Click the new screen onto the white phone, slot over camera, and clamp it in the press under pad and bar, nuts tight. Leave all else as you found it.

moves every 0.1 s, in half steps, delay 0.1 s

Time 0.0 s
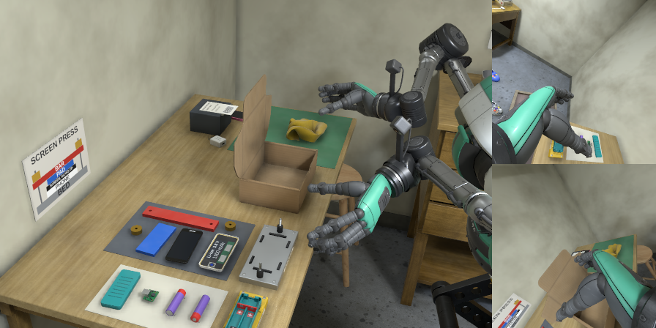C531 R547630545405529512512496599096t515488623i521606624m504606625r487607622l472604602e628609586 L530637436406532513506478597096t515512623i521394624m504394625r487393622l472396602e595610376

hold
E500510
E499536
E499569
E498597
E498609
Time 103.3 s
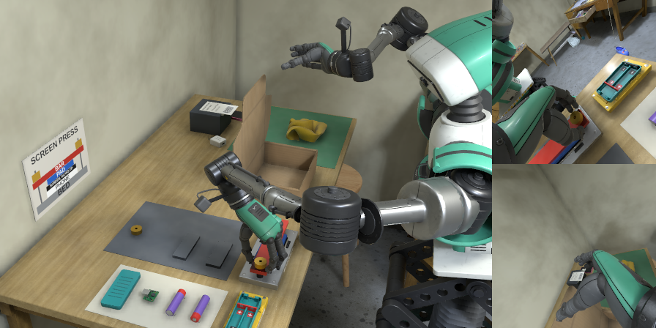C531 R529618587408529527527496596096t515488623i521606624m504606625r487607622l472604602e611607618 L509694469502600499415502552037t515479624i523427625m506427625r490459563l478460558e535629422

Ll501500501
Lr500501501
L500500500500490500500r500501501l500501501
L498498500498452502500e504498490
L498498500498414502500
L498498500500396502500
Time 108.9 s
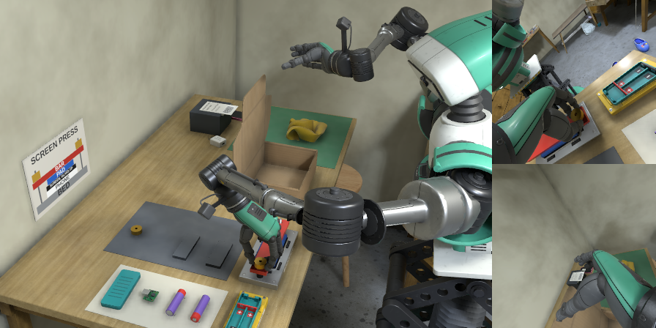C531 R529618587408529527527496596096t515488623i521606624m504606625r487607622l472604602e611607618 L509695471501600501407501536016t518467623i524431626m504442624r490457556l478458551e535629420

L494504492498552502500
Lt513477488i497523492
Lt514485493
Lm500511494
L482502495t512488495
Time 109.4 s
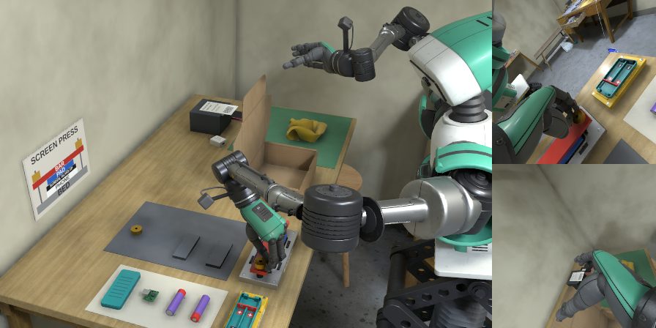C531 R530618587408529527527496596096t515488623i521606624m504606625r487607622l472604602e611607618 L511695470502600500421502561000t504448615i522434625m505443623r490457556l478458551e534629422

L484500493t510498500i500513496m500505497r500501502l500501501
L486496489t509517507i501501499m501493501r500501504l501503503
Lt506531509i502492500m501484502r500503507l501502507
Lt507534508i501488500m501483502r500502508
L490506494t511537508i501489501l500500505
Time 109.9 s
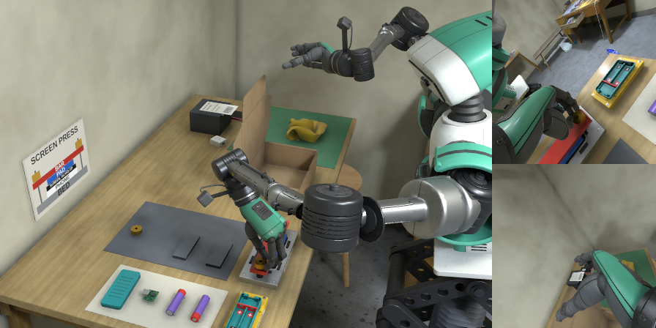C531 R529618587408529527527496596096t515488623i521606624m504606625r487607622l472604602e611607618 L510694470501600500421501561008t502455617i523431625m506432625r490459561l479461556e534628422

Lt514538506i500496500r500500502l500500502
L496506498500500500500t513518502r500500501l500500501
Lt504499500
Lt500491500
L502498500500492500500t497491500e500494502
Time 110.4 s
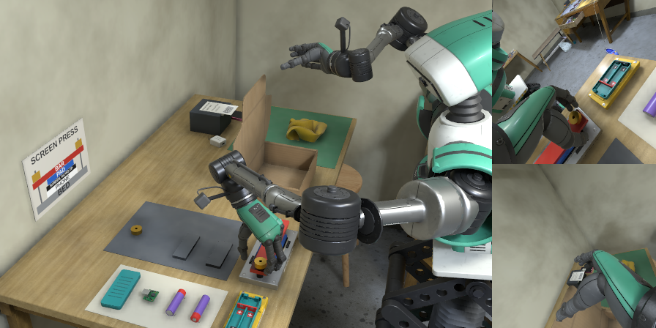C531 R528618587408529527527496596096t515488623i521606624m504606625r487607622l472604602e611607618 L509695469500600500421500561050t518489624i524425625m506425625r490460566l478461559e535629421

L502496500500456500500t498495500e504494492
L500492500500420500500
L502492498500400500500
L502496498502396500500e528510447
L502498500502396500500
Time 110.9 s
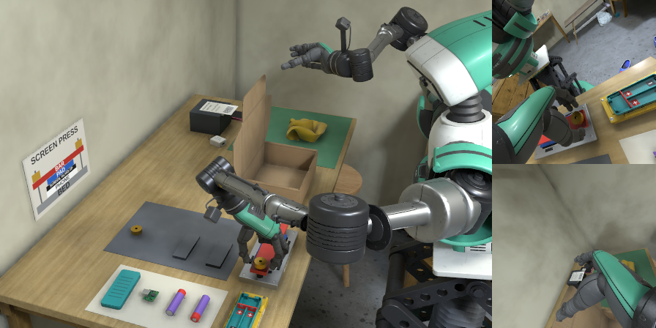C531 R529618587408529527527496596096t515488623i521606624m504606625r487607622l472604602e611607618 L510694469500600500400500497043t515482624i524425625m506425625r490460566l478461559e539629414

L502498500502396500500
L502498500502396498500e553508432
L500498498502396500500
L500498498500396500500
L502500500500396500500
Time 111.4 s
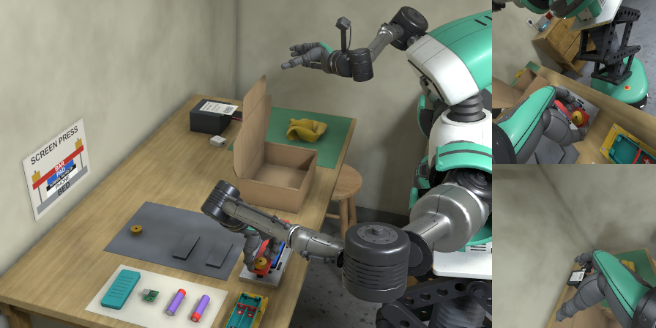C531 R529618587408529527527496596096t515488623i521606624m504606625r487607622l472604602e611606618 L510694469501600499445500416043t515482624i524425625m506425625r490460566l478461559e553633396

L502502500502396502500
L500504500502396502500
L500504500502400502500
L500502502502406502500
L502500504502438502500
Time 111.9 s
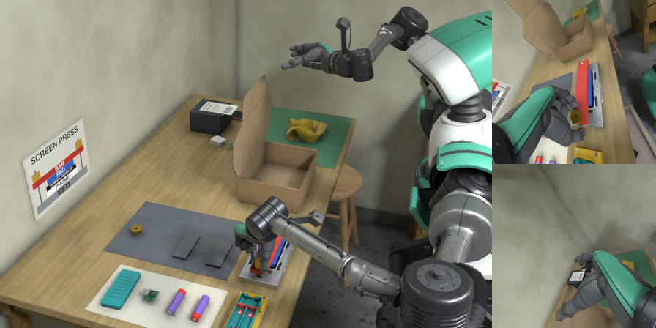C531 R529618587408529527527496596096t515488623i521606624m504606625r487607622l472604602e611606618 L510695469500600500535499406043t515482624i524425625m506425625r490460566l478461559e571638384

L502500502502474500500
L500500500
hold
hold
hold
hold
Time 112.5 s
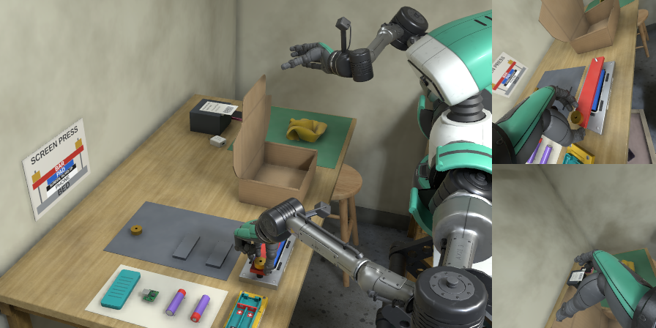C531 R529618587408529527527496596096t515488623i521606624m504606625r487607622l472604602e611606618 L510695470500600500545500411043t515482624i524425625m506425625r490460566l478461559e572639384

L502502500
hold
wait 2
L498502502498500498500t500496500i500504500m500504500
L496502502496500498500t500493500i500507500m500508500
L498502502t500489500i500512500m500512500
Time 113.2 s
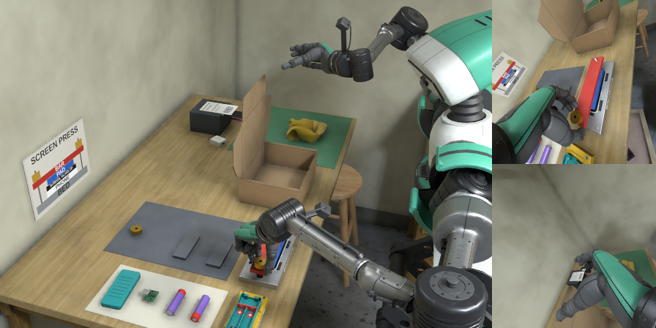C531 R529618587408529527527496596096t515488623i521606624m504606625r487607622l472604602e611606618 L510695470501600499545499411039t515481624i524426625m506426625r490460566l478461559e571639384

Lt500489500i500512500m500512500
Lt500489500i500512500m500511500
Lt500497499i500500499m500500499
Lt502483494i499505497m500506496r500499498l501500499
Lt503469486i497512494m500513492r500500497l501500497
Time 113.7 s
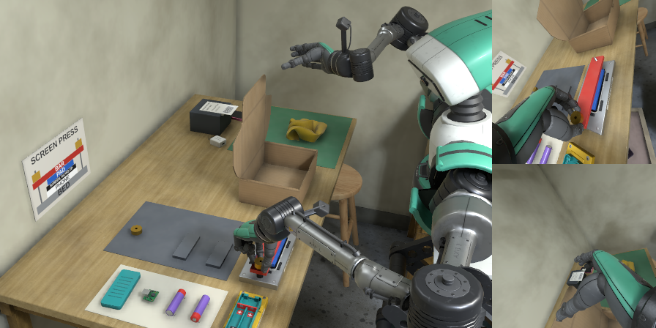C531 R529618587408529527527496596096t515488623i521606624m504606625r487607622l472604602e611606618 L510695470501600499545498411022t515473625i524437626m506437626r490460566l478461559e571639384

Lt504463482i497517493m499517491
L500498500500504500500t504465484r500500497
L498498500500532500500t504464483i497518493m499519491r500500497l501500498
L498498500500558500500l501499498
L498498502500546500500i498519493r500500497l500499498
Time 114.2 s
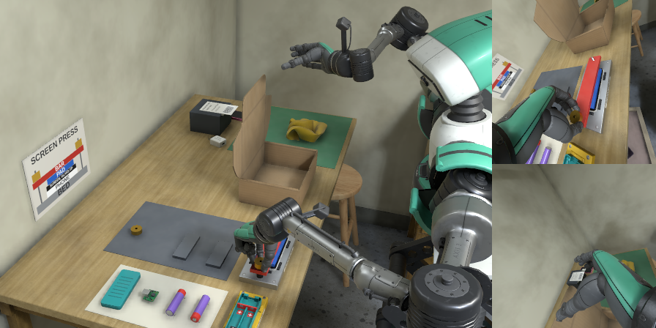C531 R529618587408529527527496596096t515488623i521606624m504606625r487607622l472604602e611606618 L510696470501600498531498405018t518470624i523437624m505438624r490460561l479461555e568638386

Lt499464483m500517492l500500498
L502498500t496464483m500515493r500499497l500500498
hold
L502498500500506500500
L502498500500534498500t494464483r500499498l500499499
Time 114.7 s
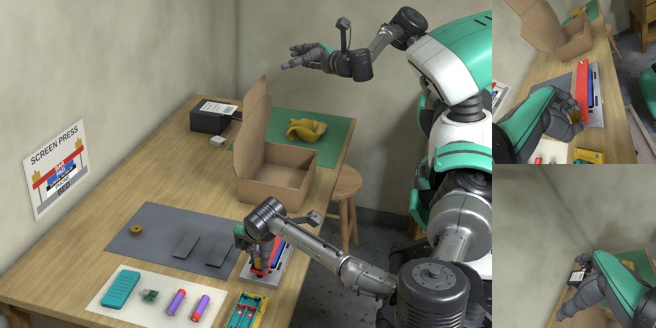C531 R529618587408529527527496596096t515488623i521606624m504606625r487607622l472604602e611606618 L509695470501600498517498402017t522470624i525437625m506439624r490459558l479460553e567637386

L502498500500560498500
L502498500500546500500
L506500500500520498500t495465483i496521492m499513493r499498499l500499499
hold
hold
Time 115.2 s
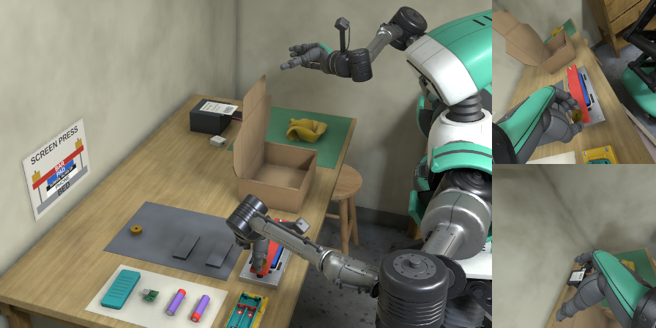C531 R528619587408529527527496596096t515488623i521606624m504606625r487607622l472604602e611606618 L509695470502600499488499401016t517470623i524435625m505442624r490458556l478458551e561636390

Lt498473489i498517494m500509495
Lt499490498i500506499m501503499
Lt501501500i501500500m501500500r500501500
Lt500501500i500499500m501499500
Lt500501500i500498500m500498500
Lt500501500i500498500m500498500
Lt499505500i500494500m500492500r500500502l500501501
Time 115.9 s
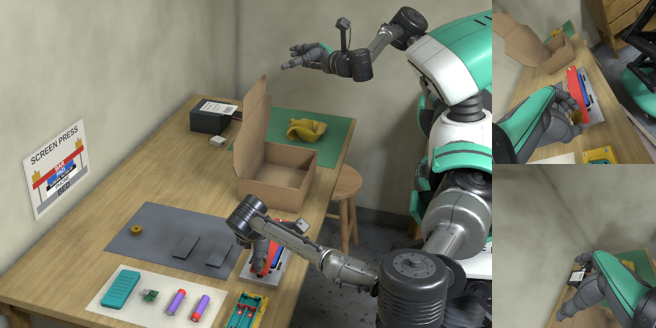C531 R529618587408529527527496596096t515488623i521606624m504606625r487607622l472604602e611606618 L509695470502600499487499401022t517473624i524433625m505439624r490458556l478458551e561636390

Lt499510500i500489500m501486500r500500504l501502503
Lt498508500i500488500m501485500r500501504l501502506
Lt499504500i500490499m501492500r500501506l500500504
Li500493499m500499500l500501503
Li500497500m500502501r500500503l500500502
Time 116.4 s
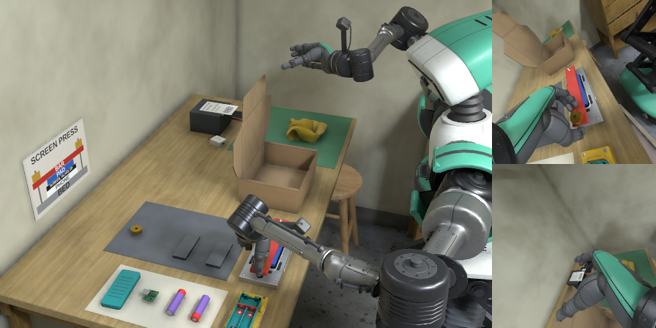C531 R529618587408529527527496596096t515488623i521606624m504606625r487607622l472604602e611606618 L510695470502600499487499401044t516481624i524421625m506424625r490459561l478460556e561636390

L500496500i500504501r500500502
L500486500i500507501r500500502l501500502
L496476502500498500500t499500500r500500502
L480464511500488500500
L457460522500476502500m500499500l500500501
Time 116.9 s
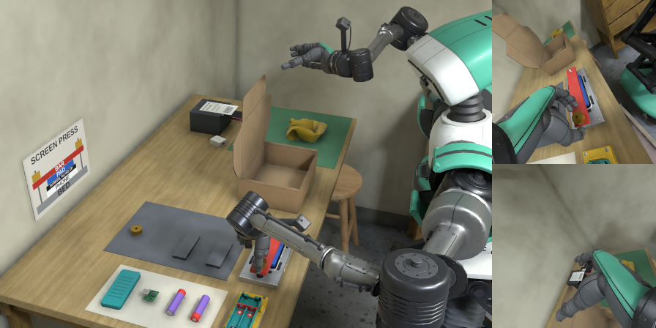C531 R529618587408529527527496596096t515488623i521606624m504606625r487607622l472604602e611606618 L509692470502600499489499401041t515481624i524425626m506426626r490459565l479461559e560636390

L432476537500464502500
L414498547500456500500r500501501e450480540
L408510550500452500500
L406510548500450502500
L408512548500450502500
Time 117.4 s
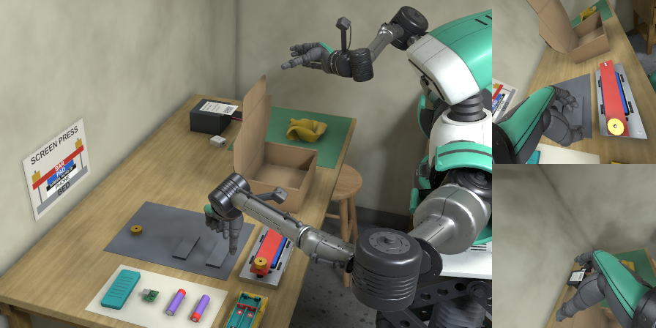C531 R529618587408529527527496596096t515488623i521606624m504606625r487607622l472604602e611606618 L489689481503600498525498403041t515481624i524425626m506425626r490460566l478461559e548631401

L408510550500452502500e447482566
L408510550500452504500e451478570
L406510550498450504500
L406512550498450502500
L406510550500450502500
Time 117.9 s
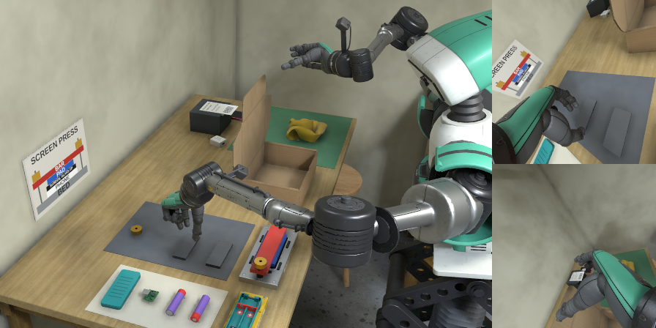C531 R529618587408529527527496596096t515488623i521606624m504606625r487607622l472604602e611606618 L464692494503600498565497424041t515481624i524425626m506425626r490460566l478461559e535628421

L408512548500450504500e464496605
L408512548500450504500e469504617
L414510547498454502500
L422510541498460502500
L443508530500470504500
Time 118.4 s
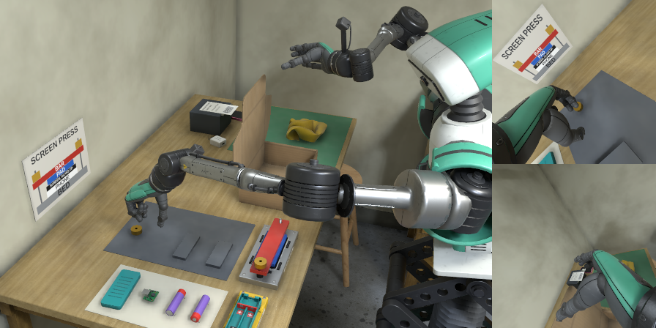C531 R529618587408529527527496596096t515488623i521606624m504606625r487607622l472604602e611606618 L440695507503600498591497459041t515481624i524425626m506425626r490460566l478460559e528632453

L465506519500480504500
L484502507
hold
hold
hold
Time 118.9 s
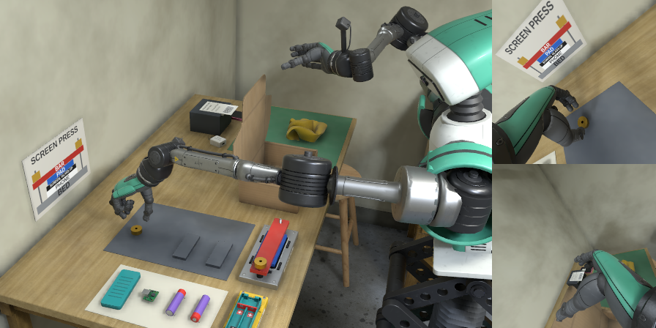C531 R529618587408529527527496596096t515488623i521606624m504606625r487607622l472604602e611606618 L433695510501600499595498470041t515481624i524425626m506425626r490460566l478461559e529636462

L500500498500498500500
hold
L500506498500500500500
L500520496
L500530494
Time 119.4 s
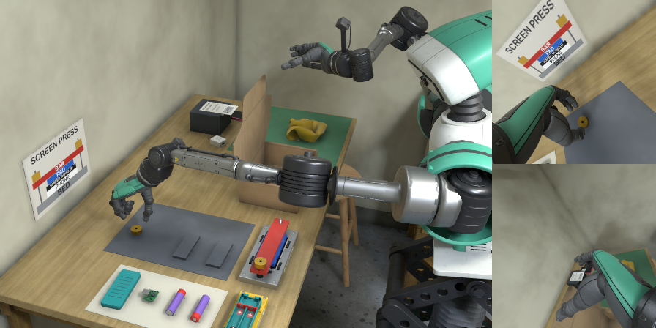C531 R529618587408529527527496596096t515488623i521606624m504606625r487607622l472604602e611606618 L433697510501600499596498471041t515481624i524425626m506425626r490460566l478460559e529637462

L498534492502500500500
L498528494
L500524498
L502514500t500495501i500506500m500506500
L502510500t500490501i500511500m500512500
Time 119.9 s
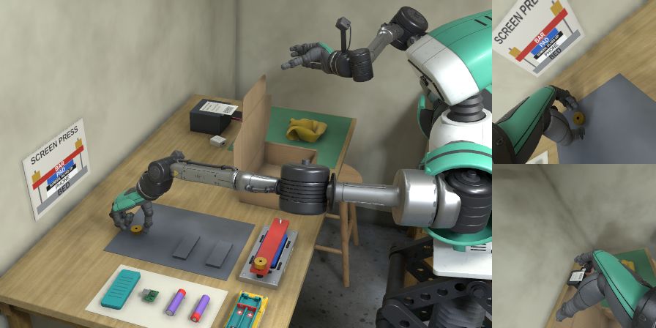C531 R529618587408529527527496596096t515488623i521606624m504606625r487607622l472604602e611606618 L432704508501600499596499471041t515481624i524425626m506425626r490460566l478461559e529641462

Lt500495499i500503499m500503499r500500499
Lt502481495i499510498m500509497r500500498l501500498
Lt500499500i500503500m500503500r500499500l501500500
Lt501487497i499508499m500508498r500499499l500500499
Lt502475491i498514496m500513496r500500497l500500498
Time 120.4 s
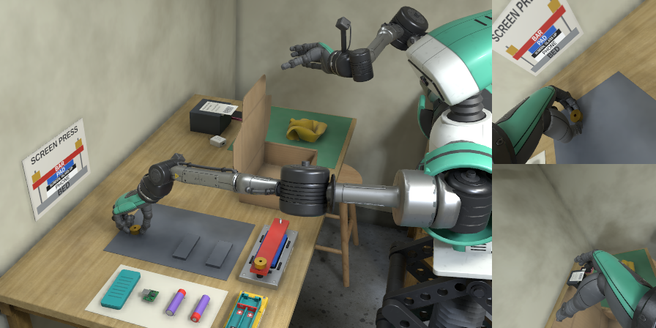C531 R529618587408529527527496596096t515488623i521606624m504606625r487607622l472604602e611606618 L433705508501600499596499471023t515472624i524434625m506435625r490460566l479460559e529641462

L500500500t504464484i498517494m499516493r500500497
L500498500t503471488i498514495m499512494r500500497l501500497
L500486500t503474491m499513495r500500497
L502468500t502478492i498512496m500511495l501499498
L510440500500498500500t502481494i499510497m500510497r500500497l500500498e499450472
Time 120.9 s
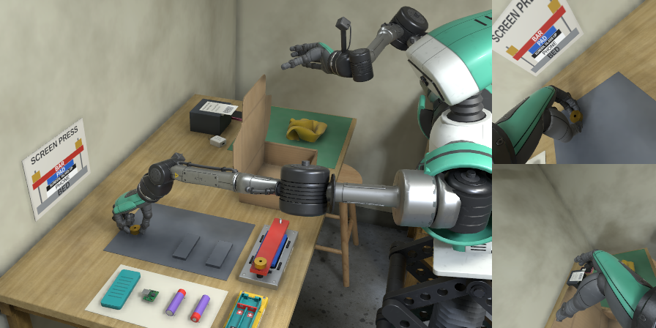C531 R529618587408529527527496596096t515488623i521606624m504606625r487607622l472604602e611606618 L433703508501600499596499471019t515469624i523436625m505436625r490460561l479460555e528640461

L524422501500494500500t501484495i499508498m500508497l500500498
L552438500500488500500t501486496i499507498m500507498r500499497l500500498
L578470501500482500500t501488497i499506499m500506498l500499498
L596490500498478498500t501489497m500505498r500499498e513446436
L606498502498474498500i499505498r500499498l500499499e512466444
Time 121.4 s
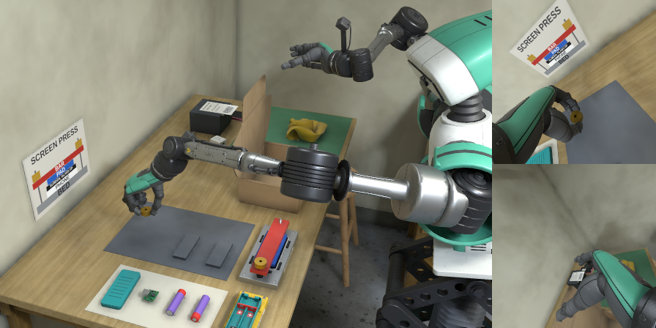C531 R529618587408529527527496596096t515488623i521606624m504606625r487607622l472604602e611606618 L445691509501600499598499481020t515471624i523435625m506435625r490459558l479459552e530621446

L612500504500472500500t501490497l500499499e512474452
L616500505500472500500m500504499r499499499
L616500503498474498500t501488497i500506499m500505498r499498499
L614498504498474498500t501483495i499508498m500507497e510474492
L614500504498472498500t501481494i499509498m500509497e510472500
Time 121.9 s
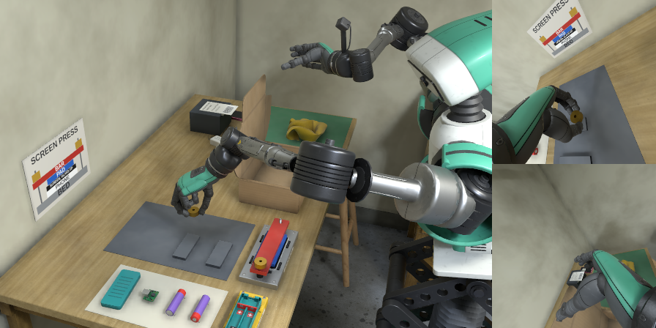C531 R529618587408529527527496596096t515488623i521606624m504606625r487607622l472604602e611606618 L475690509500600499600500506021t515471624i524435625m506435625r490457556l478458551e533614437

L616500505498472498500e508474510
L616502505498472498500t501483495e505478516
L616502505500472498500t502484496e503482522
L612502504498474498500t502485496i499508498m500508497
L604500504498474498500t502486496i499507498m500507497
